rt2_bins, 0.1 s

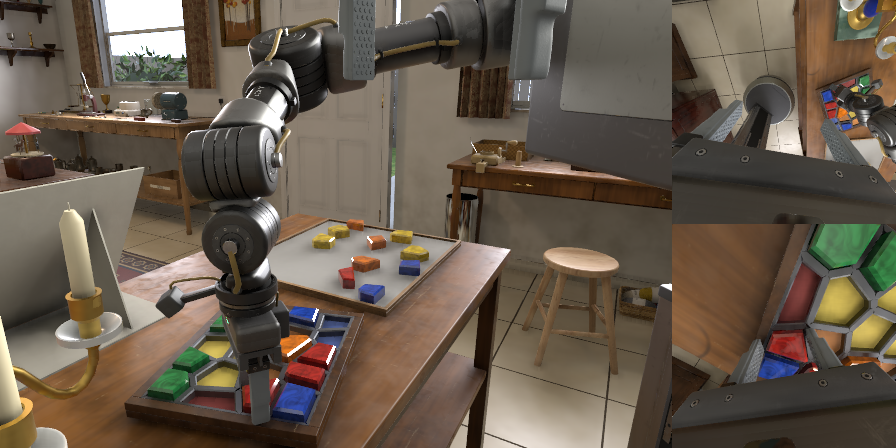R 517 -84 37, 0 0 -100, 21 -98 0, 61. L 401 149 418, 0 0 -100, 49 -87 0, 110. Base. Camera 506 419 406, -17 -94 -29, -98 18 0

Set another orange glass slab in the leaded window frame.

0 128 128 130 128 128 128 101 128 128 128 128 128 128 0 128 128 128
